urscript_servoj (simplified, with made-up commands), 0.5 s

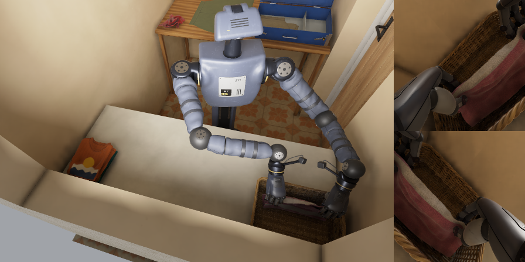R joints 79 -9 -92 71 37 -83 88, 578 158 100, 9 0 -100, 99 -5 9, 3, tips 15 41 122, 22 60 126, 4 58 125, -13 53 122, -28 55 109. L joints 39 43 -20 81 64 -70 -21, 633 340 99, 7 -5 -100, -86 50 -8, 4, tips 19 -40 123, 21 -60 126, 4 -59 126, -13 -53 121, -28 -55 109. Torso joints 654. Base. Camera 897 -134 1110, -56 -4 -82, 2 100 -6
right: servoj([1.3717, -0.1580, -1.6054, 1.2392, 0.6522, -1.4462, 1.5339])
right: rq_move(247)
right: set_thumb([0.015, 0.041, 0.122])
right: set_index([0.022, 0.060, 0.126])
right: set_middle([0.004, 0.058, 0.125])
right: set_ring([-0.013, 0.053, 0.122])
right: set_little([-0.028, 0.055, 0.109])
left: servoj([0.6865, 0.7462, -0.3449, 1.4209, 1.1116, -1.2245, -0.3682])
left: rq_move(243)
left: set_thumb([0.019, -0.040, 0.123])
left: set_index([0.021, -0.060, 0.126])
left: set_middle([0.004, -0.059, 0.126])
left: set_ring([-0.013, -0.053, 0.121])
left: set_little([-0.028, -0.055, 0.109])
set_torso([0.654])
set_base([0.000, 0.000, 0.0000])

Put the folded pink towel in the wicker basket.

right: servoj([1.3269, -0.1759, -1.5892, 1.0401, 0.6888, -1.3146, 1.4024])
right: rq_move(255)
right: set_thumb([0.017, 0.057, 0.117])
right: set_index([0.021, 0.046, 0.122])
right: set_middle([0.004, 0.053, 0.122])
right: set_little([-0.027, 0.054, 0.109])
left: servoj([0.8035, 0.6327, -0.4309, 1.1978, 1.0432, -1.2075, -0.4381])
left: rq_move(255)
left: set_thumb([0.018, -0.057, 0.116])
left: set_index([0.020, -0.046, 0.121])
left: set_middle([0.005, -0.052, 0.123])
